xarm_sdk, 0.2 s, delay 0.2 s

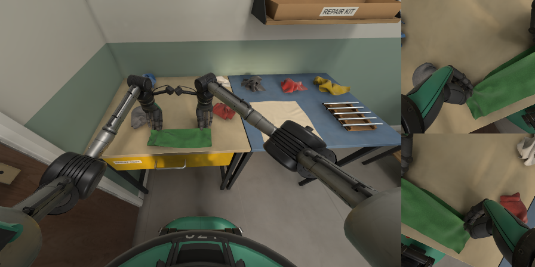R 535 -3 812, -57 -3 -82, 82 5 -57, 0, tips 15 44 122, 21 57 125, 4 57 125, -12 56 121, -28 57 109. L 533 200 811, -58 -3 -81, -81 -4 58, 0, tips 16 -44 123, 21 -57 126, 4 -55 125, -12 -54 122, -28 -56 109. Base. Head 0 46. Camera 128 0 1299, 61 0 -79, 0 -100 0
right.set_servo_cartesian([535.5, -3.0, 812.3, -145.0, -0.3, 93.1])
right.set_gripper_position(0)
right.move_thumb(15.0, 43.9, 121.9)
right.move_index(21.4, 57.3, 125.1)
right.move_middle(4.0, 56.6, 124.6)
right.move_ring(-12.5, 56.1, 121.3)
right.move_little(-27.9, 57.1, 108.9)
left.set_servo_cartesian([533.0, 200.1, 810.9, 144.5, 0.0, -87.4])
left.set_gripper_position(0)
left.move_thumb(16.0, -43.7, 122.6)
left.move_index(20.9, -57.0, 125.8)
left.move_middle(4.4, -54.8, 124.8)
left.move_ring(-12.5, -54.4, 121.9)
left.move_little(-27.8, -56.0, 109.3)
base.move(0.0, 0.0, 0.0)
head.move(0.0, 46.0)

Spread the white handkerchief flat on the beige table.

right.set_servo_cartesian([537.5, -3.1, 813.0, -145.8, -0.2, 93.0])
right.set_gripper_position(181)
right.move_thumb(15.1, 29.5, 124.3)
right.move_index(20.8, 63.5, 124.9)
right.move_middle(4.0, 63.8, 124.9)
right.move_ring(-12.5, 63.9, 121.3)
right.move_little(-27.4, 67.0, 108.9)
left.set_servo_cartesian([534.5, 200.2, 811.2, 145.2, -0.1, -87.4])
left.set_gripper_position(152)
left.move_thumb(14.8, -31.3, 124.4)
left.move_index(20.7, -61.7, 125.2)
left.move_middle(4.3, -61.6, 125.4)
left.move_ring(-12.5, -62.0, 121.3)
left.move_little(-27.8, -64.3, 109.3)
base.move(0.1, 0.0, 0.0)
